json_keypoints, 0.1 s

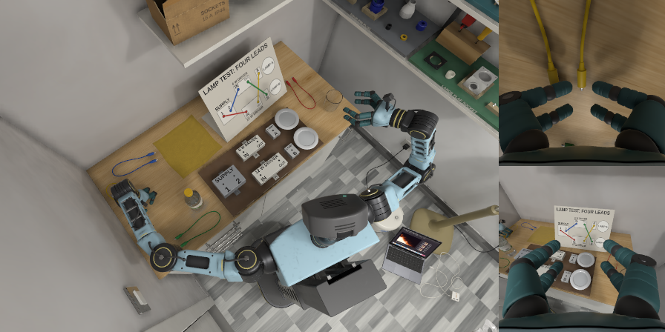R 391 -296 414, 80 47 -37, 50 -87 0, 59, tips 19 -38 131, 19 38 131, -19 38 131, -19 -38 131. L 488 542 15, -6 -4 -100, 56 -83 0, 22, tips 19 20 109, 19 -19 109, -19 -20 109, -19 20 109. Base. Camera 44 251 1260, 32 -15 -94, -41 -91 0
{"right": {"points": [294.7, -352.3, 457.9, 371.3, -262.1, 413.5, 411.1, -330.8, 413.6], "thumb": [18.6, -37.7, 131.1], "index": [18.6, 37.9, 131.2], "middle": [-18.6, 37.9, 131.2], "ring": [-18.6, -37.9, 131.2]}, "left": {"points": [495.0, 546.8, 135.1, 499.9, 524.4, 15.4, 476.3, 559.5, 15.3], "thumb": [18.6, 19.5, 109.1], "index": [18.6, -18.9, 108.8], "middle": [-18.6, -19.8, 109.3], "ring": [-18.6, 19.8, 109.3]}, "base": [0.0, 0.0, 0.000]}

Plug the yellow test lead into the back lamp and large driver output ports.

{"right": {"points": [294.3, -352.6, 457.8, 370.9, -262.1, 413.5, 410.9, -331.3, 413.6], "index": [18.6, 38.2, 131.2], "middle": [-18.6, 38.2, 131.2], "ring": [-18.6, -38.2, 131.2]}, "left": {"points": [494.3, 547.2, 132.9, 499.5, 524.7, 13.3, 475.9, 559.7, 13.1], "thumb": [18.6, 19.7, 109.2], "index": [18.6, -19.6, 109.4], "middle": [-18.6, -20.0, 109.4], "ring": [-18.6, 20.0, 109.4]}, "base": [0.0, 0.1, 0.000]}
